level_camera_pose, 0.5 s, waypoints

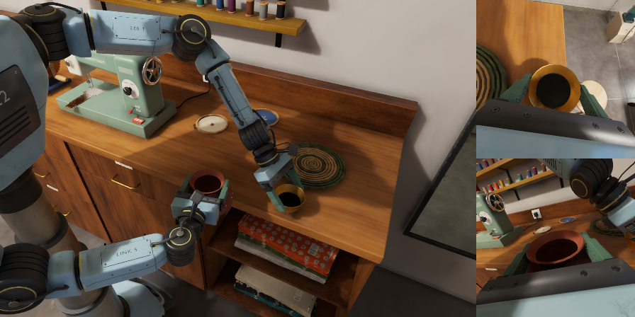R -79 617 592, 22 5 97, 98 0 -22, 90. L 151 685 598, 50 77 -39, -62 1 -79, 89. Camera 742, 0 67 74, 100 0 0
R480654398522505597598500478090 L538671399550577461438501421089

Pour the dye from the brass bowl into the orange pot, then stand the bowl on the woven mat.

R480654398523504597597501477081 L525646401551577462439501421079
